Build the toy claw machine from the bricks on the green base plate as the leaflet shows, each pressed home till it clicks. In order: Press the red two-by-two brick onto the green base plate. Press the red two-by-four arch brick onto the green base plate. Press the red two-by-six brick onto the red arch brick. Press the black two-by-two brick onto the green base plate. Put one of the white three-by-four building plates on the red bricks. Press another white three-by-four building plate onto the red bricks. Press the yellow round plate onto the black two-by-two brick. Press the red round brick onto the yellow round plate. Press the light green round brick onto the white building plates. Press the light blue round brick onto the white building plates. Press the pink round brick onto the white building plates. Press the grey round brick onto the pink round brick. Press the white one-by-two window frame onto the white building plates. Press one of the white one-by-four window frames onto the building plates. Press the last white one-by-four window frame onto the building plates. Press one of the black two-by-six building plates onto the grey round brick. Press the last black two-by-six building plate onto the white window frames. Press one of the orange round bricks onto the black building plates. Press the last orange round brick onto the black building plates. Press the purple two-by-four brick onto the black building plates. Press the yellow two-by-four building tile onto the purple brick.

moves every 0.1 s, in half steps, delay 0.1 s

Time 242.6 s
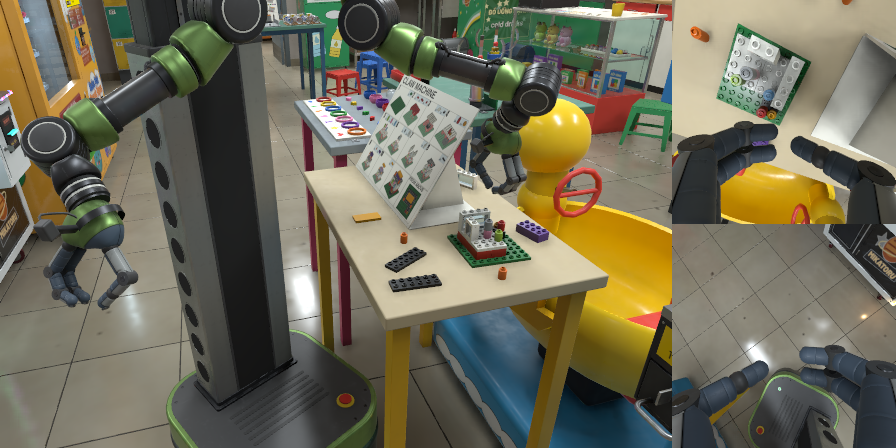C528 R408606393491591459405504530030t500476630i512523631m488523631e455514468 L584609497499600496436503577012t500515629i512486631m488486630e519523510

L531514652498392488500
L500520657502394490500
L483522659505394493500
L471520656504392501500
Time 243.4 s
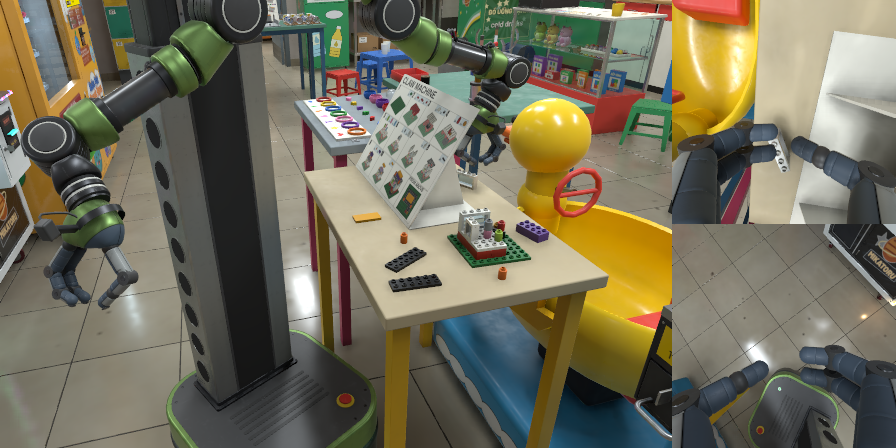C528 R407606394491591459405504530030t500476630i512523631m488523631e455514469 L585615547505600501407506464012t500515629i512486631m488486630e526521524

L484524552496458505500
L490524520499482502500
L496516505
hold
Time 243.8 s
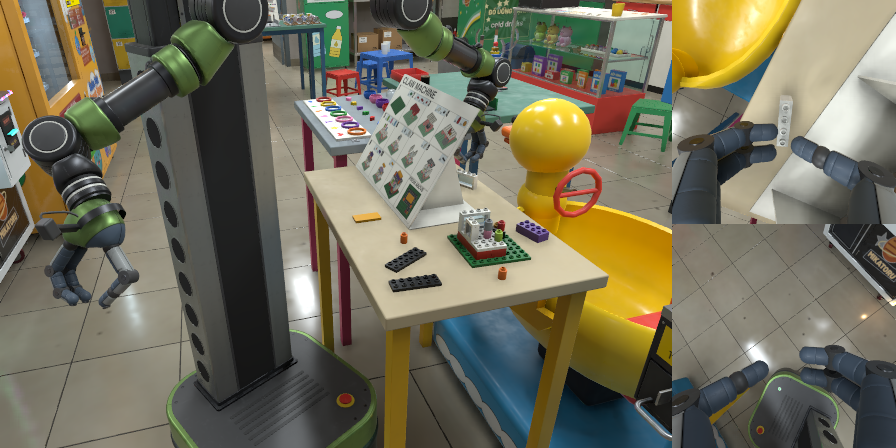C528 R408605394491591459405504530030t500476630i512523631m488523631e454514468 L582620560500600500424500435012t500515629i512486631m488486630e533518534

hold
hold
hold
hold
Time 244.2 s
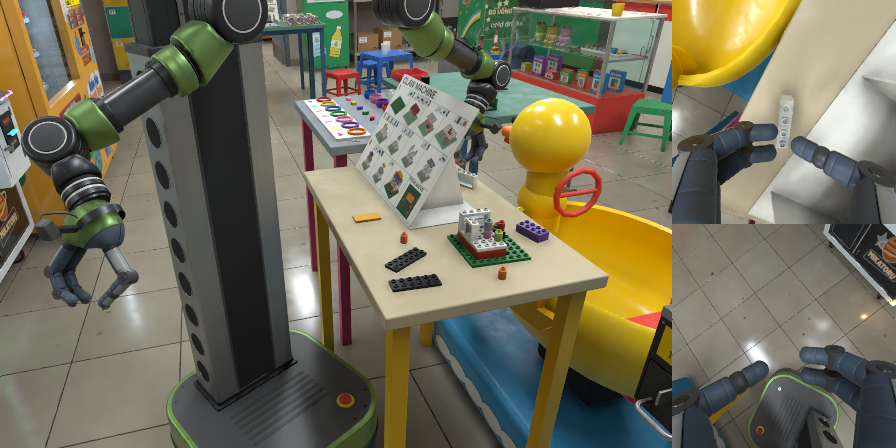C528 R408606394491591459405504530030t500476630i512523631m488523631e454514468 L582620560500600500424500435012t500515629i512486631m488486630e534517534

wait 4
L498498499
hold
hold
L501508496
L502516494
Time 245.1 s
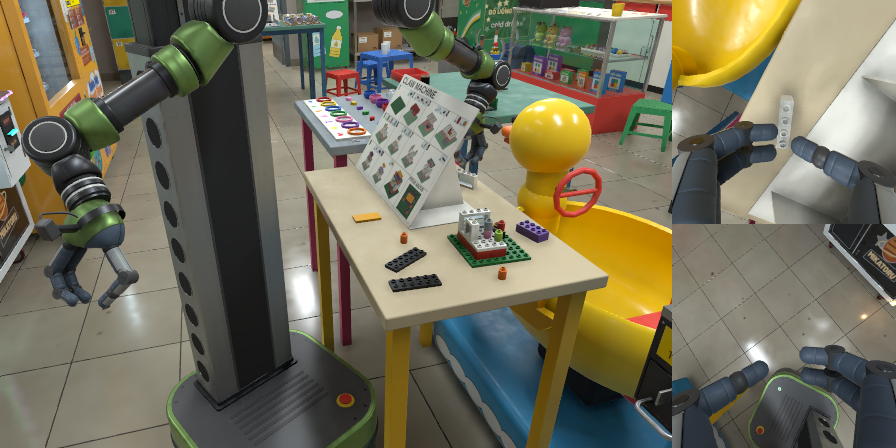C528 R408606394491591459405504530030t500476630i512523631m488523631e454514468 L582621560500600500424500435012t500515629i512486631m488486630e534517534

L501522496
L501522498
L500516500
hold
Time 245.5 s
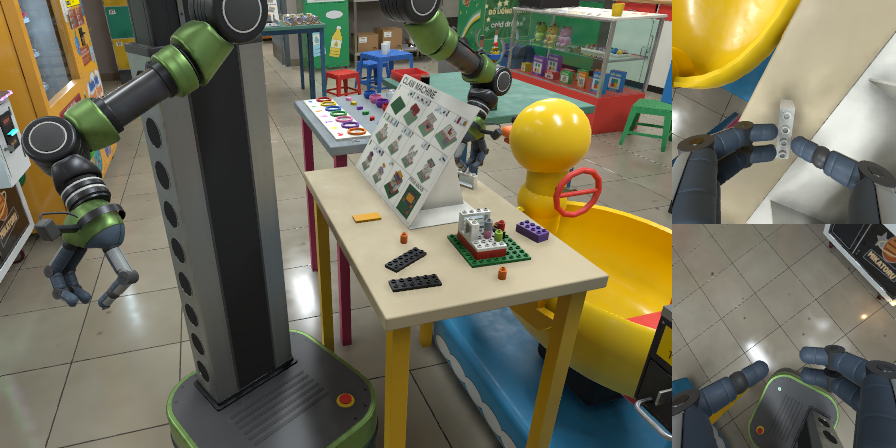C528 R408606394491591459405504530030t500476630i512523631m488523631e454514468 L583625559500600500424500435012t500515629i512486631m488486630e538515536

hold
Lt500496500i500504500m500504500
Lt500499499i500501499m500501500
Lt500496498i500503498m500503499
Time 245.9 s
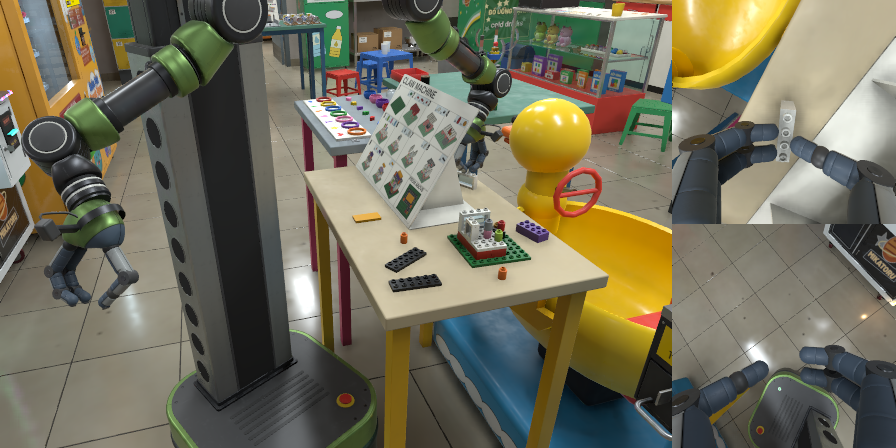C528 R408606394491591459405504530030t500476630i512523631m488523631e454514468 L583625559500600500424500435009t500514629i512487631m488487630e539515537

Lt500499500i500501500m500501500
Lt500497499i500503499m500502499
Lt500495497i500505498m500504498
Lt500500501i500500501m500500501
Lt500498500i500501500m500502500
Lt500502502i500499501m500499501
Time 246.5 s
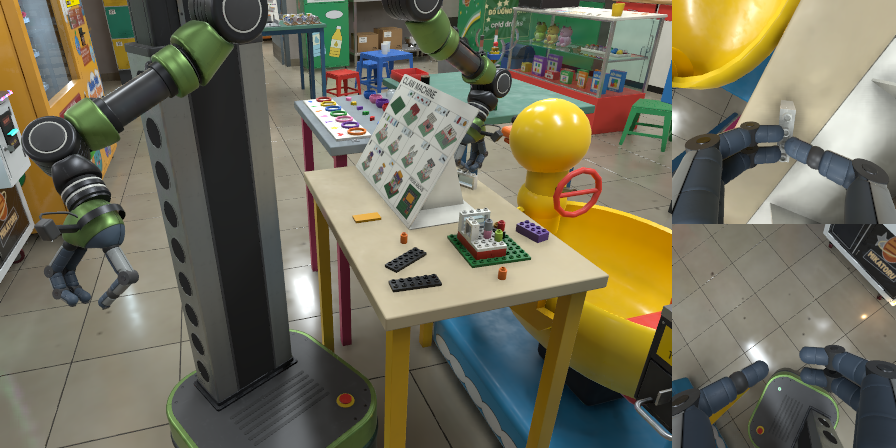C528 R408606394491591459405504530030t500476630i512523631m488523631e454514468 L583625559500600500424500435002t500510628i512491630m488491630e539515537

L496502499t500501502i500499501m500499501
L496504499m500499501
L498504499t500501501
hold
hold
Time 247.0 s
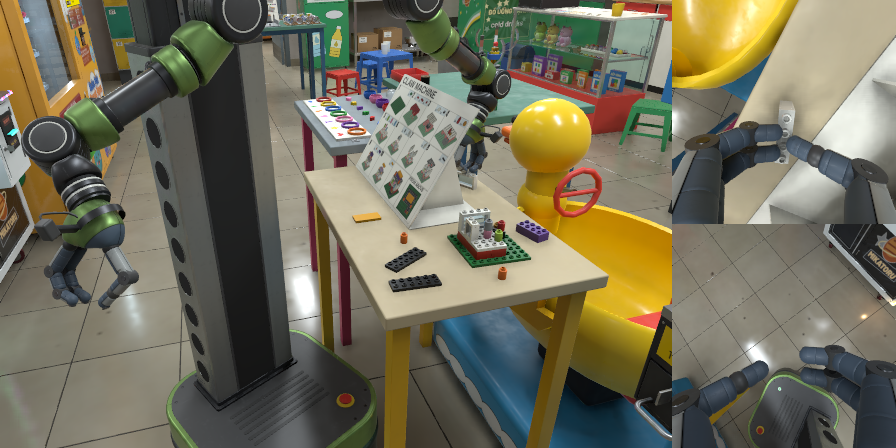C528 R408606394491591459405504530030t500476630i512523631m488523631e454514468 L583626559500600500424500435004t500511630i512490630m488490630e539514537

hold
Lt500496500i500504500m500504500
Lt500495500i500505500m500505500
L497498501t500499500i500501500m500501500
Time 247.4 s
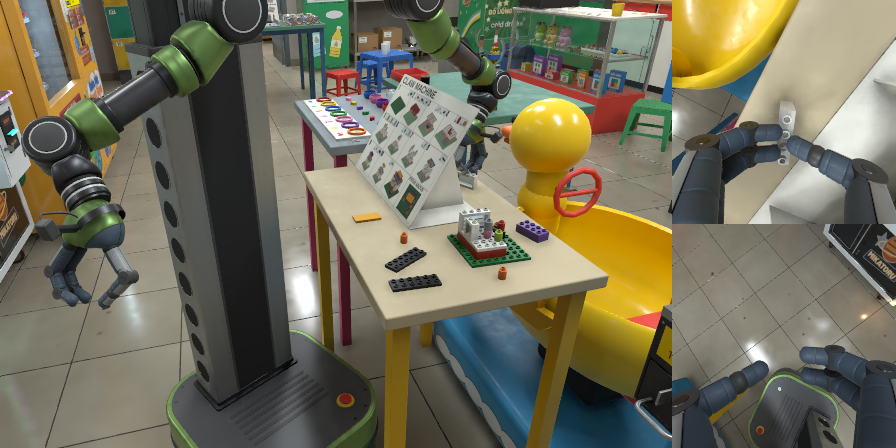C528 R408606394491591459405504530030t500476630i512523631m488523631e454514468 L583626559500600500424500435003t500511630i512491631m488490631e540514537

L497498501t500496496i500502498m500502498
Lt500493494i500504496m500504496
Lt500491493i500506496m500506496
L498496499
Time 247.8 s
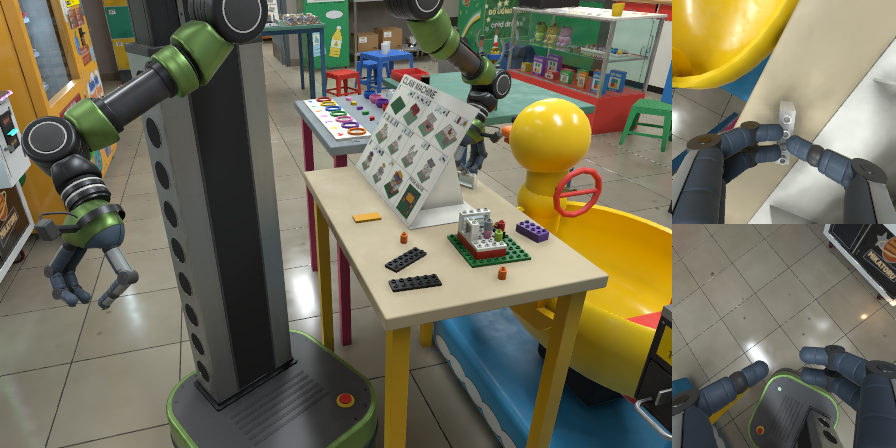C528 R408606394491591459405504530030t500476630i512523631m488523631e454514468 L583626559500600500424500435003t500511630i512491631m488491630e540514537

hold
hold
hold
hold
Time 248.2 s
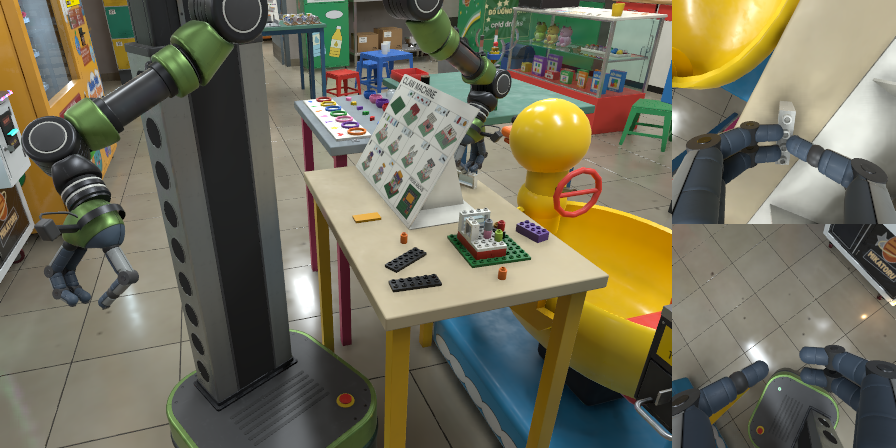C528 R408606394491591459405504530030t500476630i512523631m488523631e454514468 L583625559500600500424500435003t500511630i512491630m488491630e539514537

L498496499
L498490499
L498484499
L499476497
L501468492500498500500
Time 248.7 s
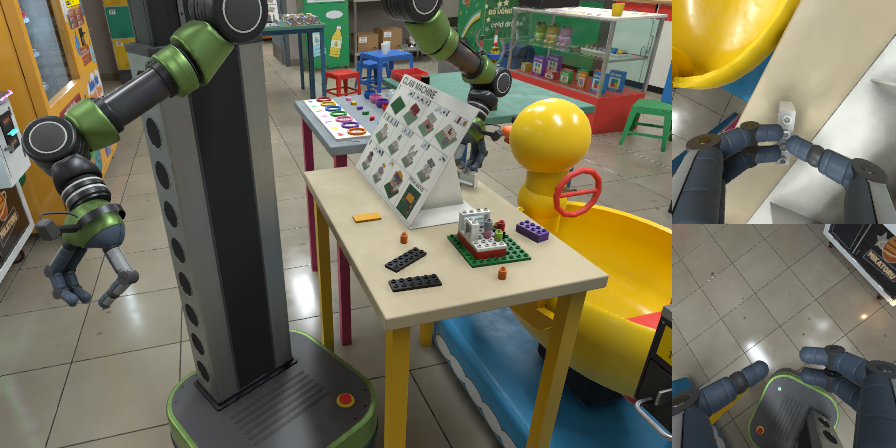C528 R408606394491591459405504530030t500476630i512523631m488523631e454514468 L583624559500600500424500435003t500511630i512491630m488491630e537516535

L509460461503488503500
L519456426505478504500
L528456386509466506500
L532456360512458509500
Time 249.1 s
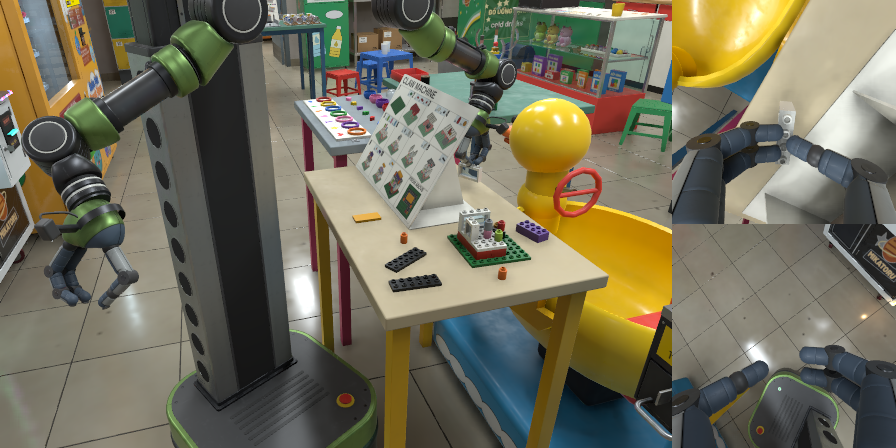C528 R407606394491591459405504530030t500476630i512523631m488523631e454514468 L586617551498600502430500429003t500511630i512491630m488491630e530520528

L533458345513452510500
L531458340513448510500
L523458339512446503500
L512456337508444497500m500505498
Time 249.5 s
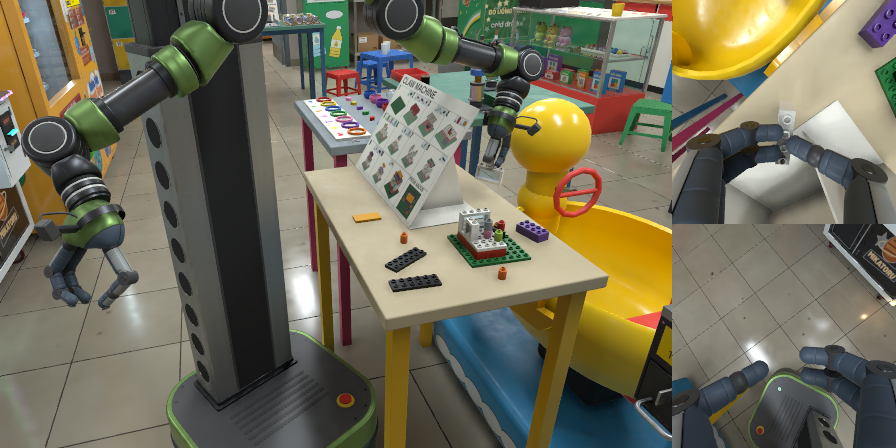C528 R408606394491591459405504530030t500476630i512523631m488523631e455514469 L591611528492599509449504414003t500511630i512491630m488491630e527522520

L495458339500442489500
L477460340493444484500
L454464344487446480500
L437470348485450479500
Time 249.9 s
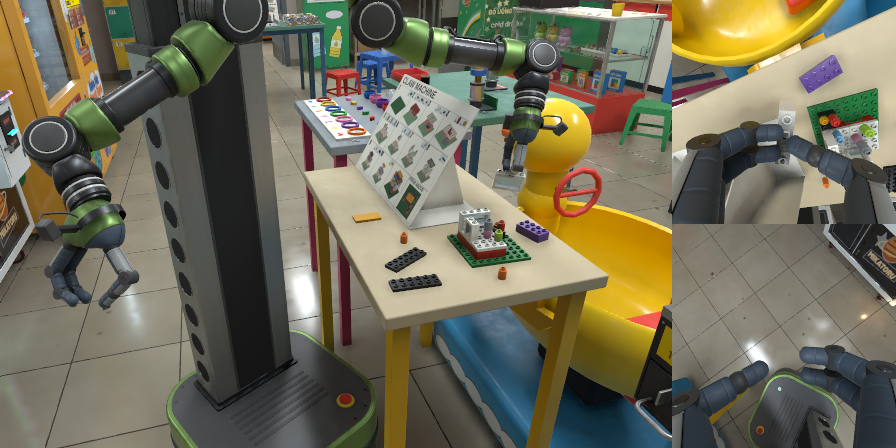C528 R408606394491591459405504530030t500476630i512523631m488523631e455514469 L591604500492599509481508402003t500511630i512491630m488491630e516524514

L426480361482454484500
L421492379482462491500
L432510406484470496500
L448528435488480497500
